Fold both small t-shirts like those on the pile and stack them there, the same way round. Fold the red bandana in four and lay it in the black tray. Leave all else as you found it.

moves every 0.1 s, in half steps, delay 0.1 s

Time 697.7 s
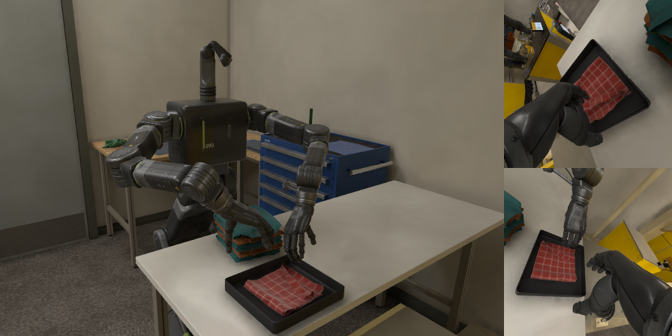C517 R494612468509600502597491522082t515498625i521595625m504595625r487596622l473595607e407572508 L539637505537593498573472562079t515500624i521406626m504406626r487406622l473407608e558570594

R454490501499514498500t500498500i500503500m500503500r500503500l500504498 L506510478498498492500t500504500i500496500m500496500r500496500l499494498
R454490504499512498500e444490507 L505512476499498491500t500503500
R453490506501514497500t500497500i500503500m500503500r500503500l499505498e443492510 L503512477499498491500t500504500i500496500m500496500r500496500l500496498
R454490508501514497500 L502512480500498493500
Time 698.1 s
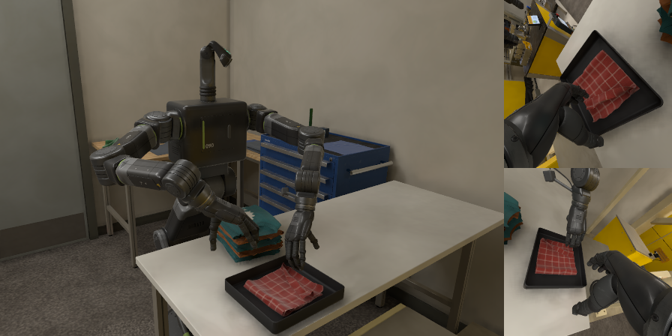C517 R485611468511599501599489512088t515495625i521599625m504598625r487599622l473596606e395571509 L540640500542591498571468563088t515505624i521401626m504402626r487402622l472401605e552571589

R455490510501514497500t500497500i500502500m500503500r500503500l499505498 L505512481500500493500t500504500i500496500m500496500r500496499l500497498
R456492511501512497500 L503514482500500493500l500498499
R459494512501512497500t500498500i500502500m500503500r500503500l500503499 L502512483498498492500t500503499i500497499m500496499r500496500l500497498
R460494514501514497500 L502514487498498492500l500499499
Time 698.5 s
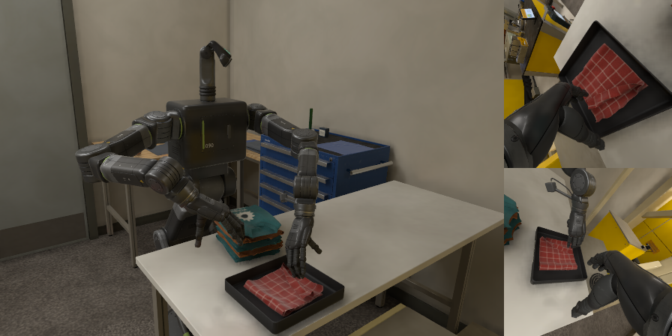C517 R476610470513599500599487503095t515492624i522601625m504602626r487602622l472601604e385571513 L541642496547588499568465564096t515509624i521397625m504398625r487397621l472398604e546573585

R459496517500514500500t500498500i499503500m500503500r500503500l500503499 L501514490499498494500l500499499
R460494518499514498500 L499518491t500501500l500499500
R470496515501510497500 L501520490499500498500
R484496509502506499500 L500524493
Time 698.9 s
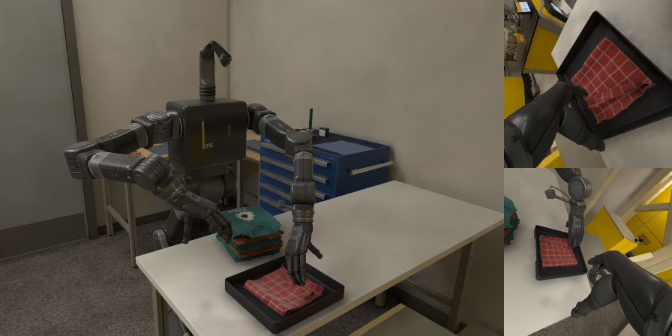C517 R468609472514599499599486494096t515490624i521603625m504604626r487605622l472602604e375569517 L541646493549587499567463564096t515511623i521396625m504396625r487395622l472396603e540576582

L500524496
L502522499
R502498503t501499500 L503516501
L504512502
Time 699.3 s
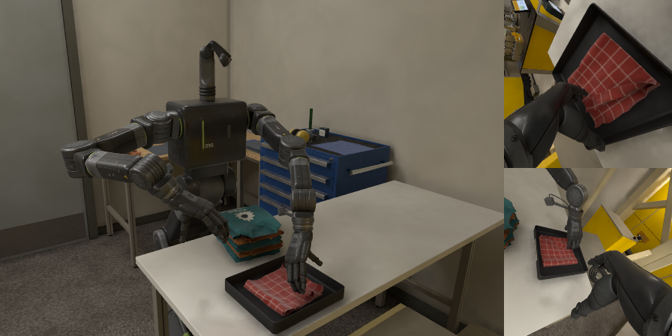C517 R468609472514599499599486493096t515490624i521602625m504604626r487605622l472602604e375569517 L541651492549587499567463564096t515510624i521396625m504396625r487395622l472397603e536579581

L503508505
L504506507
L508506509
L508504509
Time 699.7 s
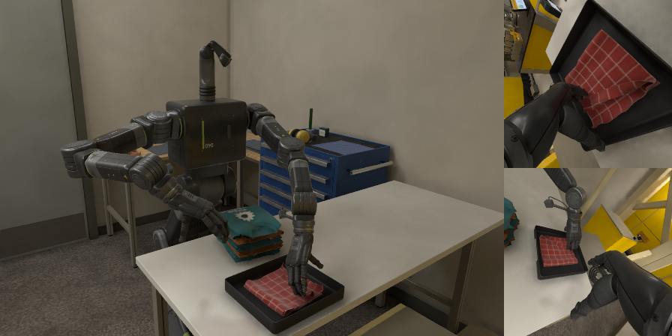C517 R468609473514599499599486493096t515489623i521602625m504604626r487605622l472602604e375569517 L542653493549587499567463564096t515510624i521396625m504396625r487395622l472397603e535580581

L508502509
L508498509
L509498511
L509496511
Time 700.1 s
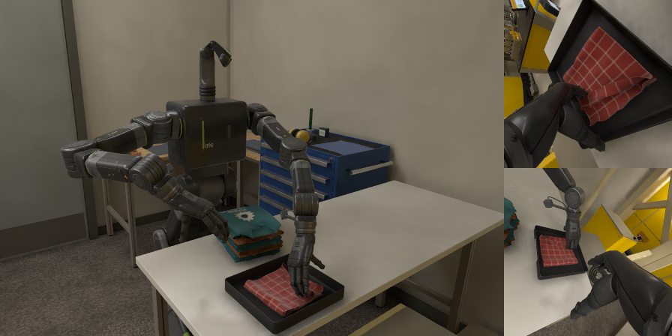C517 R468609473514599499599486493096t515489623i521602625m504604626r487605622l472602604e375569517 L544654494549587499567463564096t515510624i521396625m504396625r487395622l472397603e538580583

L510496510
L510496510
L511498512
L511498512
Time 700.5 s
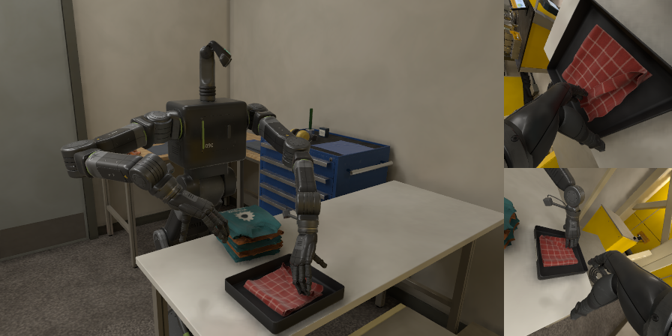C517 R468609473514599499599486493096t515489623i521602625m504604626r487605622l472602604e375569517 L546654495549587499567463564096t515510624i521396625m504396625r487395622l472397603e541580584

L514498513
L511496512
L509496511
hold
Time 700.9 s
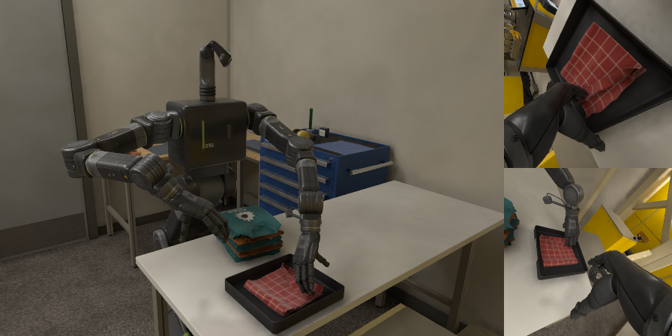C517 R468609473514599499599486493096t515489623i521602625m504604626r487605622l472602604e375569517 L548654497549587499567463564096t515510624i521396625m504396625r487395622l472397603e544580586

hold
hold
hold
L506498506
L509498508
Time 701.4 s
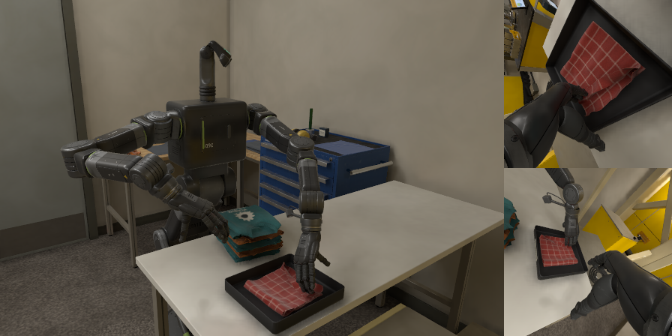C517 R468609473514599499599486493096t515489623i521602625m504604626r487605622l472602604e375569517 L548654497549587499567463564096t515510624i521396625m504396625r487395622l472397603e544580586

L513500511
L511500512
L512500514
L511498512
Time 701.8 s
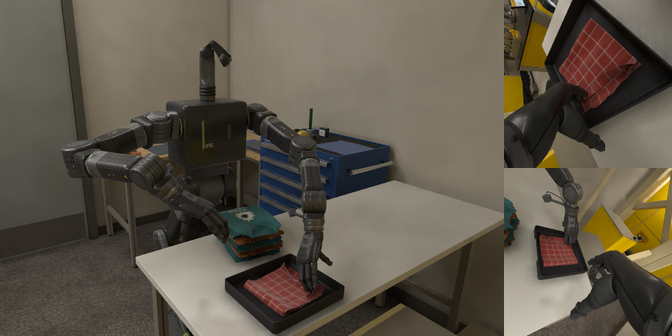C517 R468609473514599499599486493096t515489623i521602625m504604626r487605622l472602604e375569517 L551654499549587499567463564096t515510624i521396624m504396625r487395622l472397603e547580588

L513496511
L511496512
L511498512
L511498512
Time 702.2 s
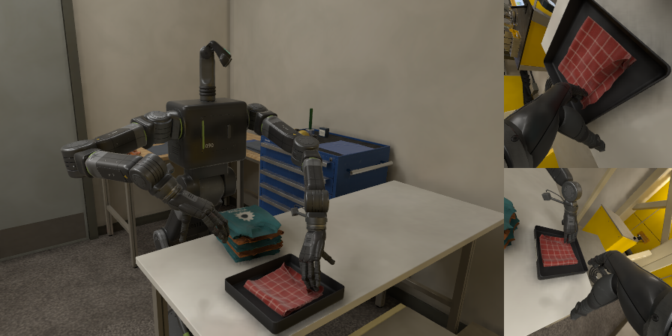C517 R468609473514599499599486493096t515489623i521602625m504604626r487605622l472602604e375569517 L553654501549587499567463564096t515510624i521396624m504396625r487395622l472397603e549580589

L513498511
L510496510
L507496508
hold
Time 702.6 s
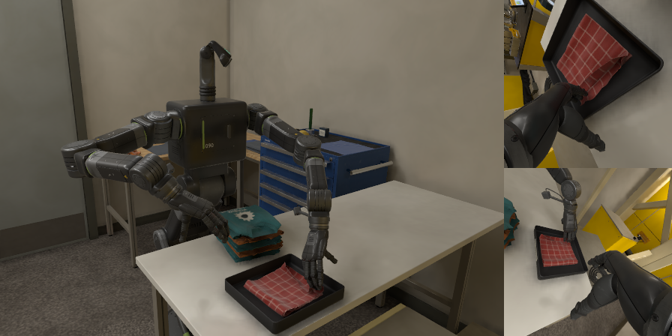C517 R468609473514599499599486493096t515489623i521602625m504604626r487605622l472602604e375569517 L555654502549587499567463564096t515510624i521396624m504396625r487395622l472397603e551580591

hold
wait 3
L499488503
L500478504501500502500
L500472504
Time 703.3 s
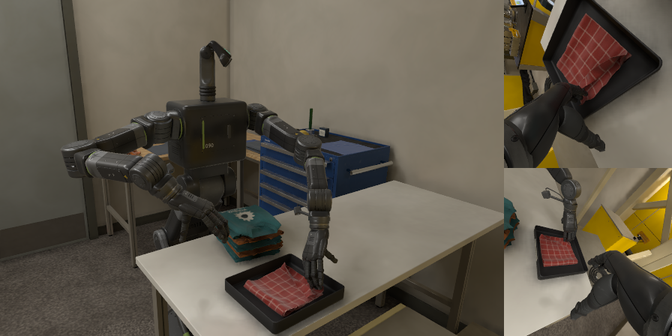C517 R468609473514599499599486493096t515489623i521602625m504604626r487605622l472602604e374569517 L555653502549587499567463564096t515510624i521396624m504396625r487395622l472397603e552579591

L501476506
L499480505501500502500
L497482506503500501500
L492484507504500502500
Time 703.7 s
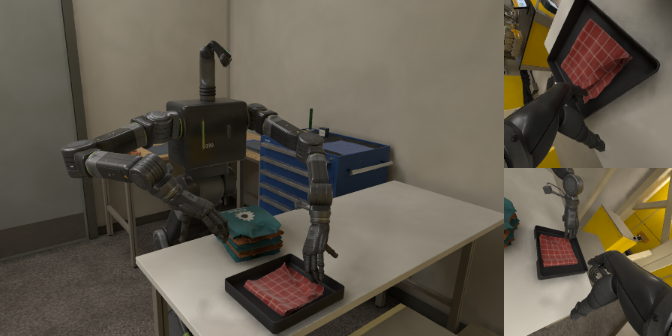C517 R468609473514599499599486493096t515489623i521602625m504604626r487605622l472602604e374569517 L555649503548588499567463564096t515510624i521396624m504396625r487395622l472397603e554577591

L483486507504500502500
L469488506505500504500
L457490506505500504500
L455492505505500504500
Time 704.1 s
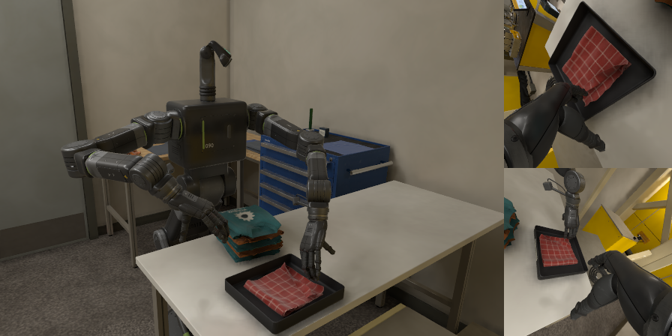C517 R468609473514599499599486493096t515489623i521602625m504604626r487605622l472602604e374569517 L551646504547588502568463563096t515510624i521396624m504396625r487395622l472397603e553576591

L458494508506500503500
L461498509506500503500
L464502509505500504500
L467508510
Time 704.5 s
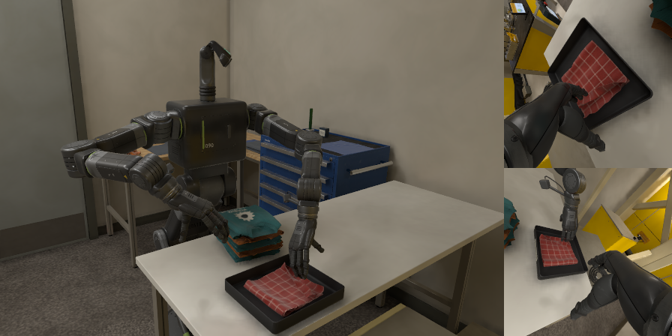C517 R468609473514599499599486493096t515489623i521602625m504604626r487605622l472602604e375569517 L542646505545589506569462561096t515510624i521396624m504396625r487395622l472397603e551576589

L468512509504500502500
L475514509504500502500
L482514508505500504500
L493514508
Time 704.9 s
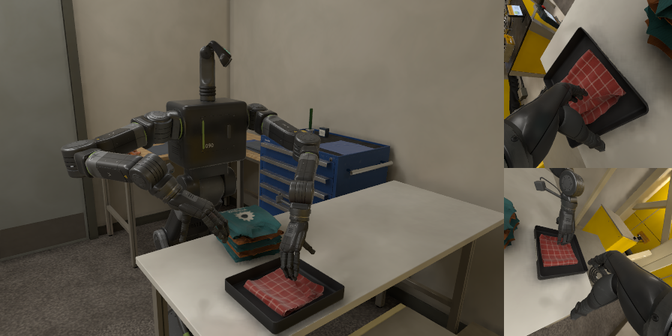C517 R468609473514599499599486493096t515489623i521602625m504604626r487605622l472602604e375569517 L536649506543590508570461560096t515510624i521396624m504396625r487395622l472397603e549577589

L498514508
L502514508
L504514507
L507510505
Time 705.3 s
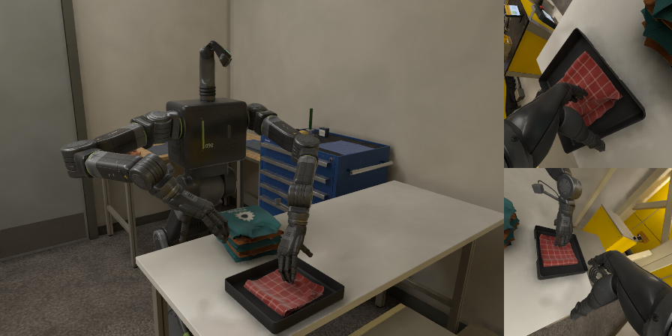C517 R468609473514599499599486493096t515489623i521602625m504604626r487605622l472602604e375569517 L536652507542590509570462560096t515510624i521396624m504396625r487395622l472397603e549579589

L508506507
L508502507
L509500508
L509498508
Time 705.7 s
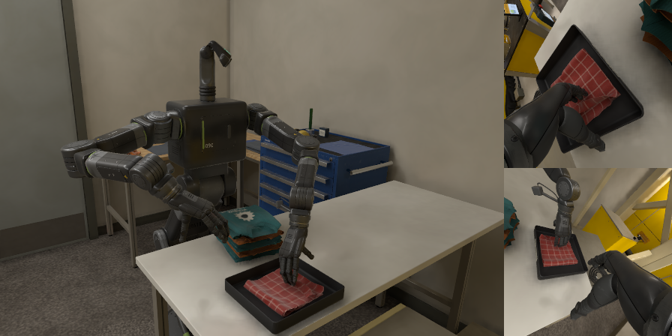C517 R468609473514599499599486493096t515489623i521602625m504604626r487605622l472602604e375569517 L537654508542590509570462560096t515510624i521396624m504396625r487395622l472397603e550580589

L512496509
L512496509
L514498508
L513498506
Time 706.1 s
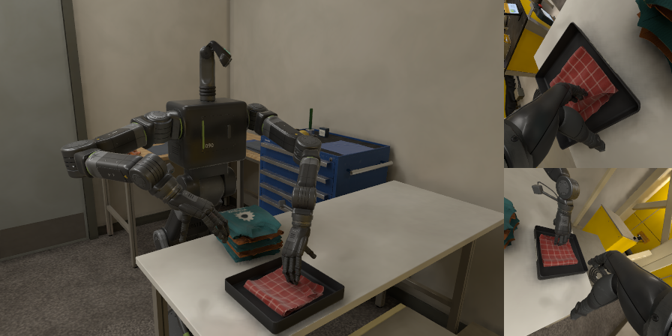C517 R468609473514599499599486493096t515489623i521602625m504604626r487605622l472602604e375569517 L539654509542590509570462560096t515510624i521396624m504396625r487395622l472397603e552580591

L511498507
L511498507
L513498506
L513498506497500499500
